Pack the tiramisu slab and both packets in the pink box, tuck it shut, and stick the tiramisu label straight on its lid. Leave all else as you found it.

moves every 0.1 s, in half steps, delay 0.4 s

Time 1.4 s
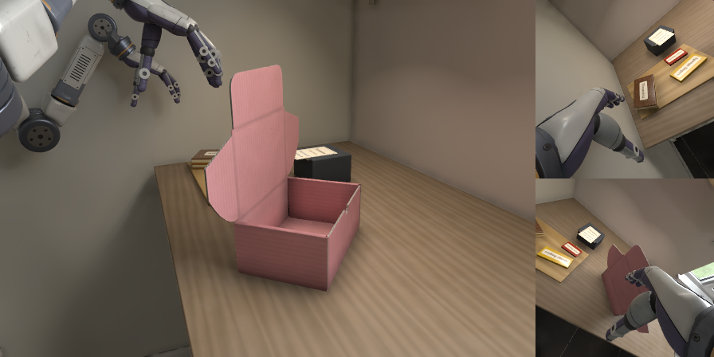C519 R463508419500600500594500533096t515488623i521606624m504606625r487607622l472604602e432497337 L421530532500600500406500467096t515512623i521394624m504394625r487393622l472396602e346543511

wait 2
R498502502502500502500
R494504506506500504500
R489506511509498509500e498496494
R485506515511498513500e499492490
R481508517515500517500e497492486
R475508520521500521500e495494486
R468506524524502526500e495492482
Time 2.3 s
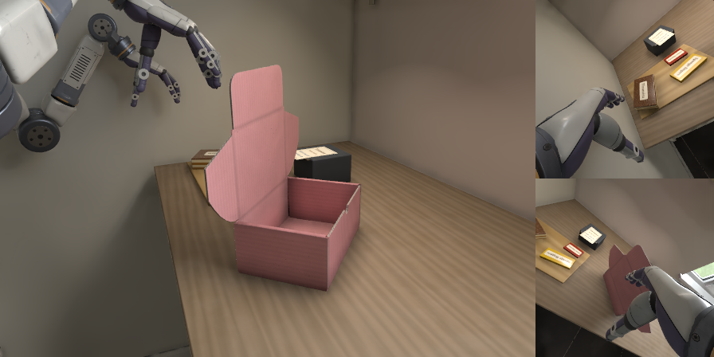C519 R462508419498600502594501533096t515488623i521606624m504606625r487607622l472604602e432498337 L421530532500600500406500467096t515512623i521394624m504394625r487393622l472396602e346543511

R462504526528502532500e493490480
R458500527530504536500e493488480
R454496529533508542500e490490473
R450488531535510548500e490492473
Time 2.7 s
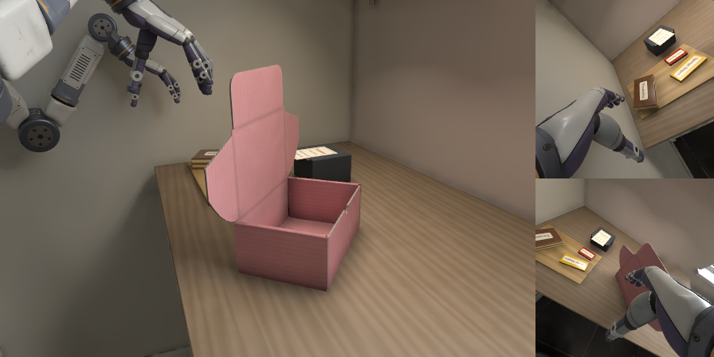C519 R458510424485598514593510534096t515488623i521606624m504606625r487607622l472604602e431496334 L421530532500600500406500467096t515512623i521394624m504394625r487393622l472396602e346543511

R450478529537514554500e490488473
R452468529538518561500e488486471
R456456527540524569500e486486469
R462444524541526575500e484488469
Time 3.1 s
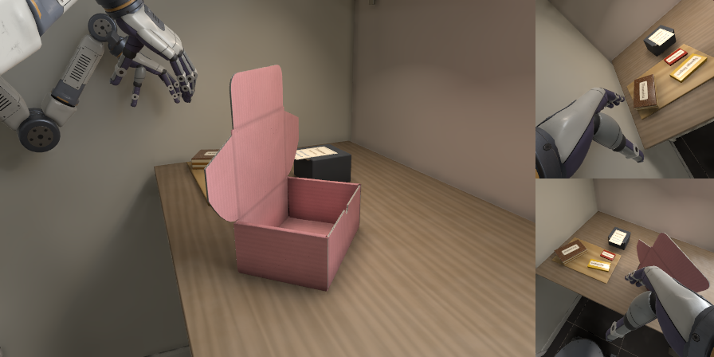C519 R448509430462586534590527534096t515488623i521606624m504606625r487607622l472604602e430494330 L421530532500600500406500467096t515512623i521394624m504394625r487393622l472396602e346543511

R475432518541530579500e482484465
R489422513541534585500e480484465
R506416506540538591500e478486465
R524414500538540597500e478486465
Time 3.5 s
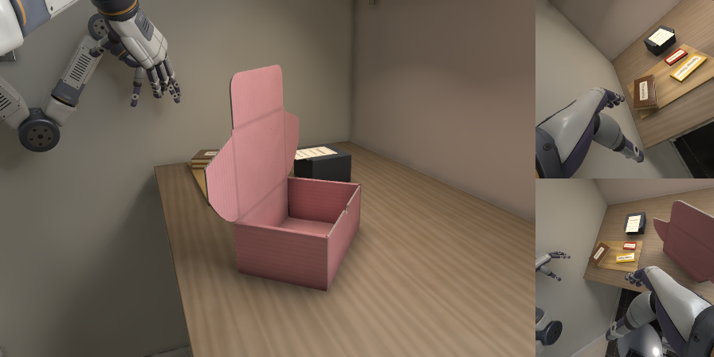C519 R437500437438551559577555533096t515488623i521606624m504606625r487607622l472604602e428492324 L421530532500600500406500467096t515512623i521394624m504394625r487393622l472396602e346543511

R547412489538544601500e476484464
R568418478537544603500e476484466
R584428467539546605500e474484466
R599442454539546609500e474484468
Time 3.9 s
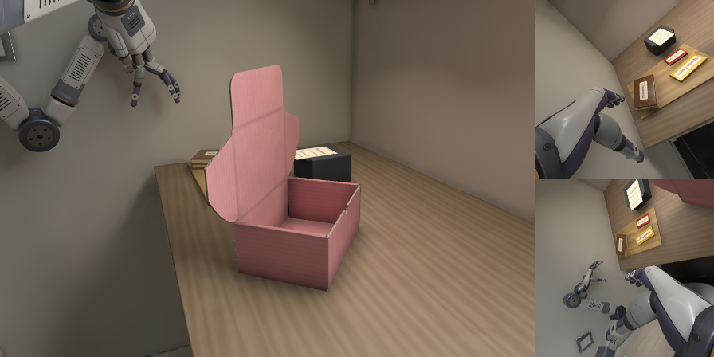C519 R436483440442494581543582537096t515488623i521606624m504606625r487607622l472604602e424489318 L421530532500600500406500467096t515512623i521394624m504394625r487393622l472396602e346543511

R612458441539548611500e472484468
R619478428539548611500e472484470
R618498417539548609500e472486472
R616516407541548609500e470486470
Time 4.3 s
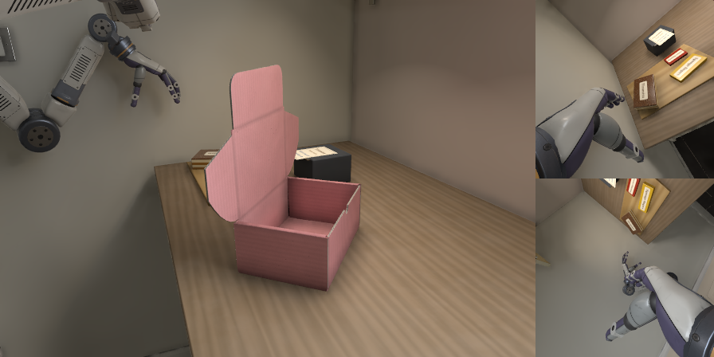C519 R452465436492446584495584553096t515488623i521606624m504606625r487607622l472604602e420485311 L421530532500600500406500467096t515512623i521394624m504394625r487393622l472396602e346543511

R607536401541548605500e470488472
R593554396542548601500
R577566393542546597500
R559576394542546595500e469486476
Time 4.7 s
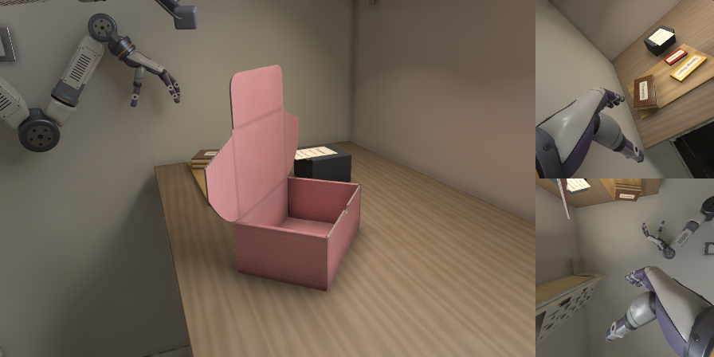C519 R479461420561448560463549579096t515488623i521606624m504606625r487607622l472604602e414482304 L421530532500600500406500467096t515512623i521394624m504394625r487393622l472396602e346543511

R541582398540546589500e471492478
R524590403538546587500
R510584410539544579500
R497582420535542572500
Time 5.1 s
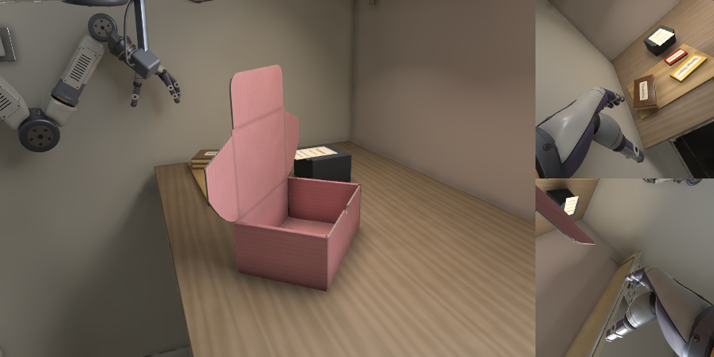C519 R499474398597494525475500597096t515488623i521606624m504606625r487607622l472604602e408479299 L421530532500600500406500467096t515512623i521394624m504394625r487393622l472396602e346543511

R485578427534540568500
R478570436530538562500
R471560448526534556500
R471552456523530550500
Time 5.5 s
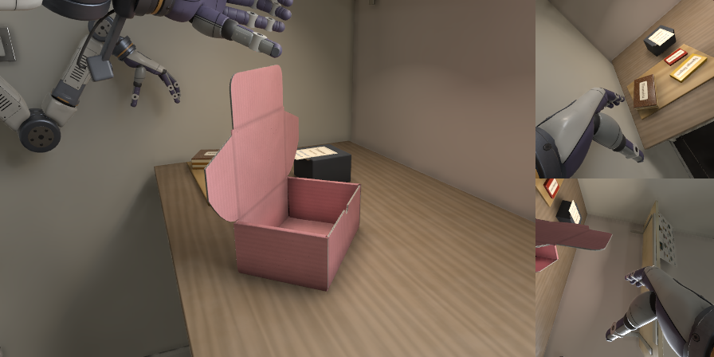C519 R503493378588547501515471594096t515488623i521606624m504606625r487607622l472604602e402477295 L421530532500600500406500467096t515512623i521394624m504394625r487393622l472396602e347543512

R470544464519526543500
R472536470518522537500
R475528476514518529500
R481520483511514523500
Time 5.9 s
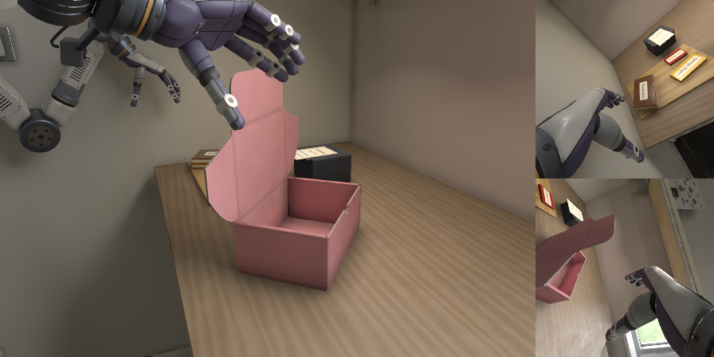C519 R497508366561579494551467580096t515488623i521606624m504606625r487607622l472604602e398476292 L421530532500600500406500467096t515512623i521394624m504394625r487393622l472396602e347543512

R487514489507510516500
R492508493
R496502498502502504500
hold
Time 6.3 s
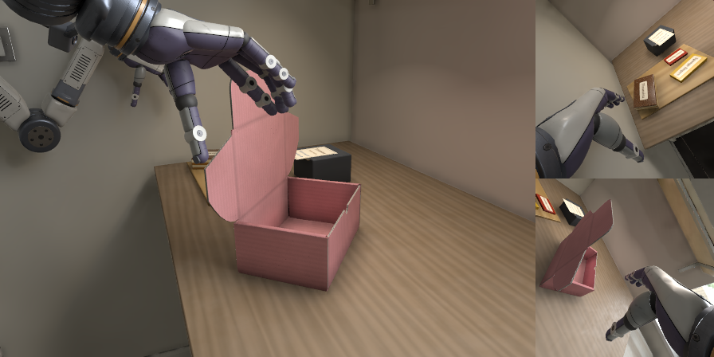C519 R491516360539592497569473567096t515488623i521606624m504606625r487607622l472604602e395475290 L421530532500600500406500467096t515512623i521394624m504394625r487393622l472396602e346543512

hold
hold
hold
Lt500503499i500496498m500498499
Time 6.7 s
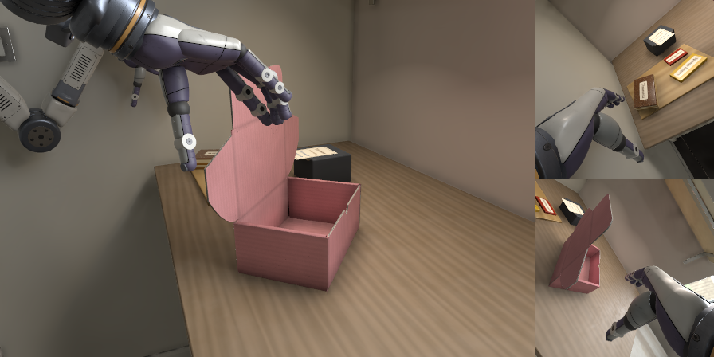C519 R489517359533594498573476564096t515488623i521606624m504606625r487607622l472604602e394475290 L421530532500600500406500467096t515512623i521394624m504394625r487393622l472396602e346543512

Lt500511495i500486493m500491496r500495498l500498499
Lt500518489i500481488m500485491r500489494l500493495
Lt499519487i500481487m500485489r500481487l498485488
Lt500513488i500487488m500486488l498484485
Lt503507493r500492493l499489489
Lt501503497m500494495r500494494
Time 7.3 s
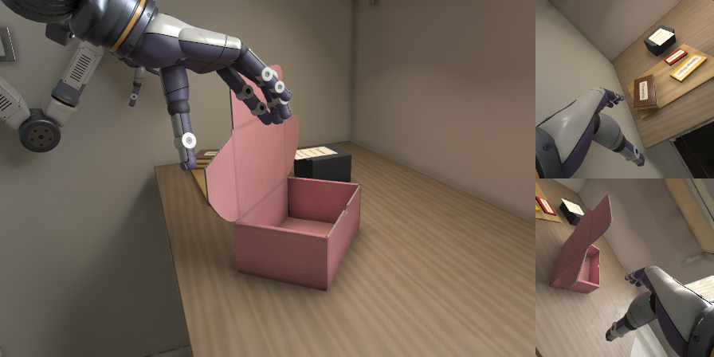C519 R489517359533594498573476564096t515488623i521606624m504606625r487607622l472604602e394475290 L421530532500600500406500467096t515520620i521388621m504388623r487390620l472394601e347543512

Ll499496496
R502504502t500505501i500495501m500494500r500494500l500496502 L502502498500498500500t498496504i500507506m500506505r500507506l501506505
R509516511502494506500t500512501i500488501m500488500r500488500l500491505 L519510483500490500500t499488509i500513510m500512510r500511509l501511510
R519532521503486514500t500512501i500486501m500488500r500488500 L538520468502480500500t500488509i500514510m500512509r500512509l501509509
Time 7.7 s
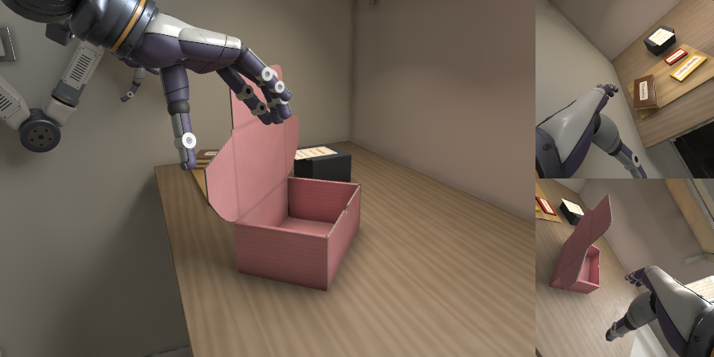C519 R489517359533594498573476564096t515488623i521606624m504606625r487607622l472604602e394475290 L421530532500600500406500467096t517536607i521371608m504372609r487373608l471380589e347543512

R530550534505480522500t500512500i500489500m500488500r500488500l501494503e556512532 L557528460502472498500t500490507i500507505m500511508r500505504l500503503
R537560543504476528500t500512500i500489500m500488500r500488500l501491503 L563534460502466498500t500494503i500505503m500505503r500504503l500502501
R541564547504474530500t500512500i500489500m500488500r500488500l500490502 L564536466502462498500t500496502i500503502m500503502r500504503e526498474
R539564549506472530500t500503500i500499500m500499500r500495500l500492501 L560538478502462498500t500499501i500501500e523494489
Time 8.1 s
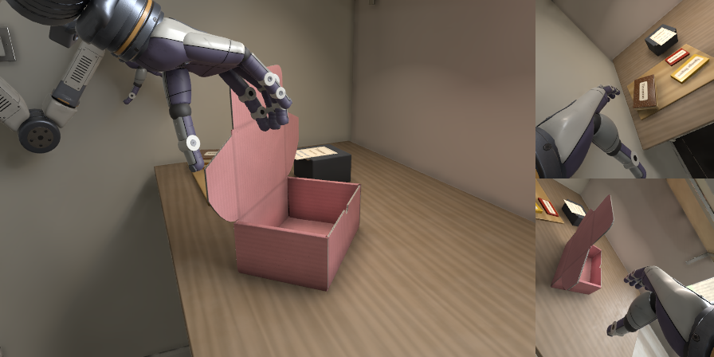C519 R490519360531595499572477566085t515497624i521596626m504597625r488597622l472598606e395476290 L423531530500600500407500463096t515529613i521380615m504379616r487379613l471387595e347544511

R539562549506472530500t500513499i500495499m500497499r500495500l500493500 L555536490502462498500t500500499i500505502m500504501e522488505
R537562548506472530500t500503500i500496500m500495500 L552536495502462498500t500505497i500501501m500501501e526486500
R539564549504474530500t500502500m500495500 L550536503502462498500t500499500i500498499m500499500e528484502
R539562547504476528500t500503500i500497500m500499500 L550536507502462496500t500490504i500502500m500501500e530482502
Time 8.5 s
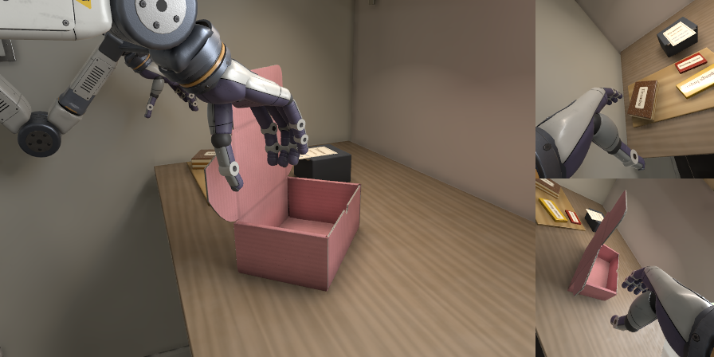C519 R497531369512599505563489577056t515511624i521582626m504583625r488582622l473586609e408479299 L435538523500600502419501442096t515520618i521386619m504386621r487385618l472392600e353544503

R532552538505480522500t500499500i500499500m500499500 L547536515502462496500t500498501i500500501m500499500e532478506
R520536525503486514500t500499500 L545536523502462498500t500499501i500501501m500501501e536474504
R509518511501492508500i500501500 L540536527502462498500t500491503i500507503m500503501e540474495
L540534527502462498500t500501500i500500499m500499500e543476485
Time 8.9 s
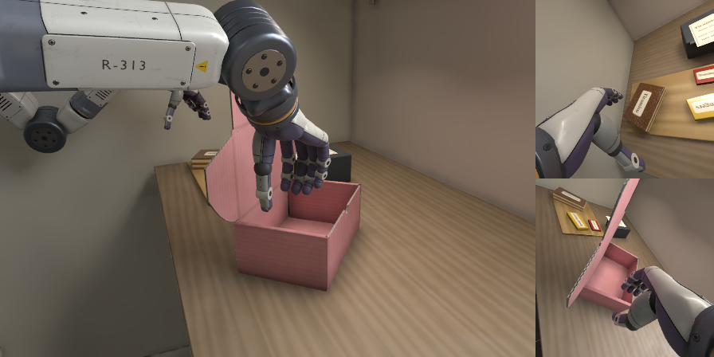C519 R503543379489599509549498587048t515516624i521578626m504579625r488579622l473581609e424487316 L446545523501600503437503423096t515521618i521387620m504387622r487387618l472392600e358541504

L540534527502462498500i500497499e545474479
L540534527502462498500m500498499
L538532527502466498500
L533528522502472498500
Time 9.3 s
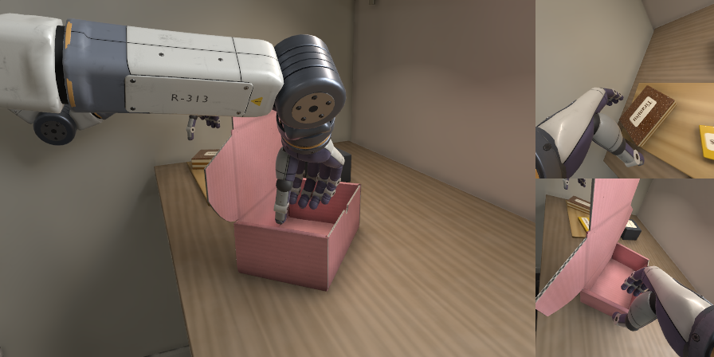C519 R506550384478597510541500591047t515516624i521578625m504578625r488579622l473581609e432491334 L455553528501600505459505409096t515513621i521392622m504389622r487387618l472392600e365537504

L519516513502482498500
L506506504l499496497
hold
R500500500
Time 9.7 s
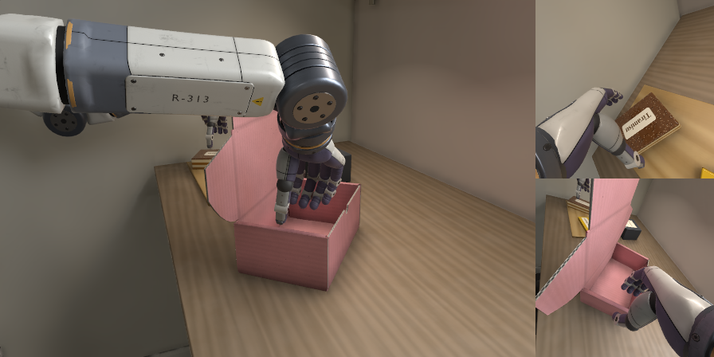C519 R506550383478597510541500591047t515516624i521578625m504578625r488579622l473581609e433491334 L462559533500600506483506402096t515519620i521387620m504387621r487387618l472392600e375530500

hold
R500508500t500512500i500488500m500488500r500488500l500488500 L500508500t500497501i500503501r500501501l500501500
R500522500 L500522500t500492503i500505502m500501501
R500532500t500511500i500487500m500488500r500488500l500488500 L500536500t500497501i500502501m500501500l500499499
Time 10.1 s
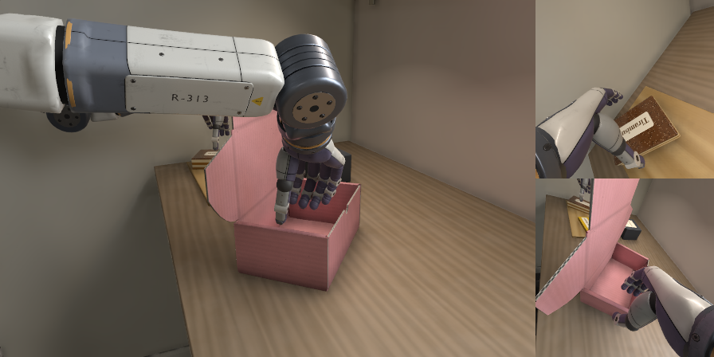C519 R506550383478597510541500591047t515516624i521578625m504578625r488579622l473581609e433491334 L464561534501600507489507401096t515519619i521387620m504387621r487387618l472391599e378528498

R502536500t500510500i500488500m500488500r500488500l500489500 L500542502t500496501i500502501m500501500r500501500
R502536502t500509500i500494500m500495500r500494500l500495500 L500542502t500499501i500503502m500504503r500507502l499505503
R500536500t500503500i500495500m500495500r500495500l500495500 L500540500
R500536500t500502500m500499500 L500530500t500499501i500504502m500504502l500505503
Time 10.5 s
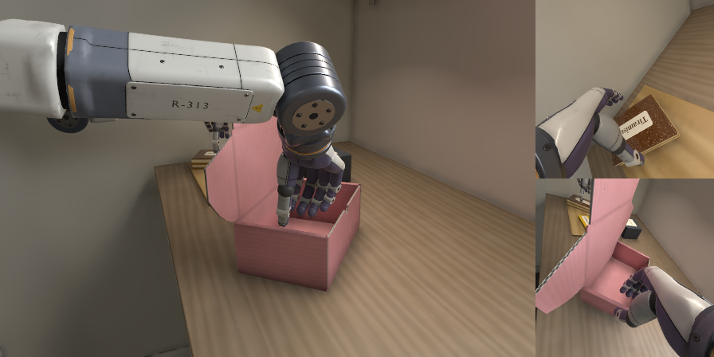C519 R506552383478597510541500591027t515526624i521567626m504568625r488568622l473570609e433492334 L464563534501600507488507401096t515514621i521391622m504387622r488387619l473394601e378528498

R500534500t500504499i500496499m500498500r500493500l500492500 L500516500500502500500t500498501i500504501m500506501r500505501l500505502
R500528500t501511497i500494498m500496499r500495500l500496500 Lt500497501i500503501r500507501l500505502
Rt501508497i500494498r500494499l499495500 Lt500502499i500498499l500502501
Rm500498499r500497499 Li500497499m500506500r500501500l500506503
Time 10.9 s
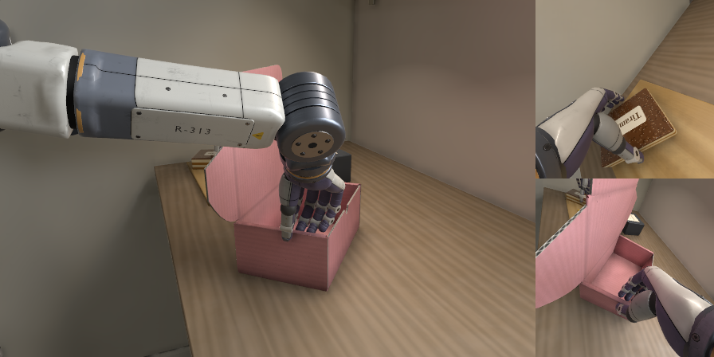C519 R506559383478597510541500591010t515534625i521558626m504559626r487559622l472562609e433496337 L464572535501600507488507401096t515513622i521393624m504391624r488394621l472400605e377529497

R500512498t500506498i499496499 Lr500499500l500512502
Rt500507498l499499500 Lm500505500r500499500l500503501
Rt500509498 L502500498t500495502i500502501m500502501r500501500l500489496
Lt500483504i500508503m500504501r500502500
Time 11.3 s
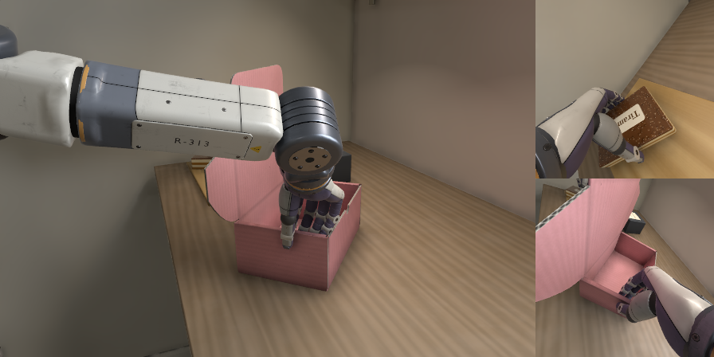C519 R506562384479597510541500591006t515535624i521556625m504556625r487555622l473556610e433498340 L464572535501600507488507401096t516513622i521395624m504397625r488399622l472405607e377529497

Lt500472504i500514503m500508500r500504501
Rt500507498 Lt500472503i500513503m500511500r500505501
Rt500506498i500497499 Lt500470504i500519504m500518499r500506501l500503501
Rl498499500 Lt500469504l500505502
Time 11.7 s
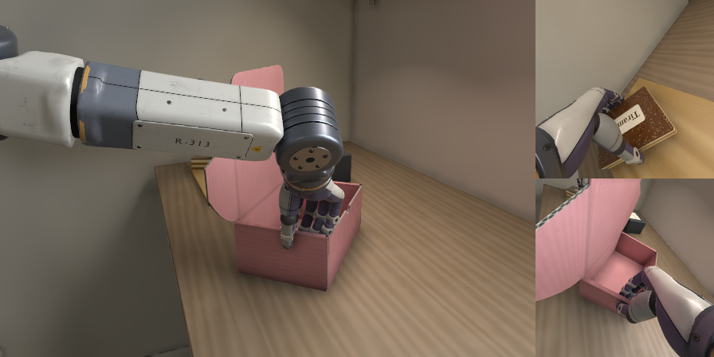C519 R506562384479597510540500591006t515535624i521555625m504556625r487555622l473555610e433498340 L464573535501600507488507401096t515513622i521394624m504400625r488399622l472404607e377530497

Rt500505499i500498499m500500501 Lt500468504
Rt500506499m500499500 Li500517503l500502501
R494510500498508500500t500508498i500497499 L502494496
R484504507498522500500t500507498 L504476494
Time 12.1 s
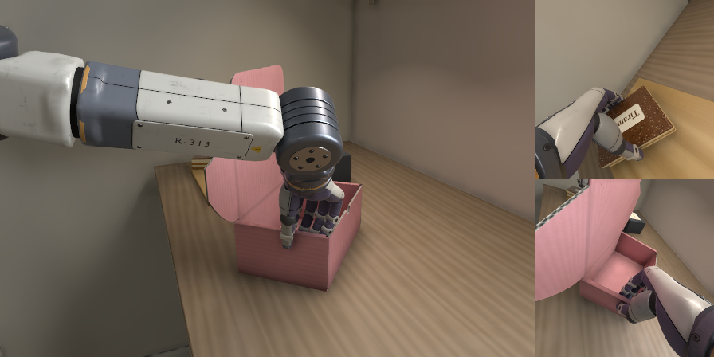C519 R506562384479597510540500591006t515535624i521555625m504556625r487555622l473555610e433498340 L464572535501600507488507401096t515510623i521397625m504400625r487399622l472403606e377530497

R469502512500534502500t500506498i500498499 L505456492
R459502515502540502500i500498500e459484415 L505440492
R453502517502542500500t500505499 L503436492
R455502519500542500500t501507498i500497499 L503438492
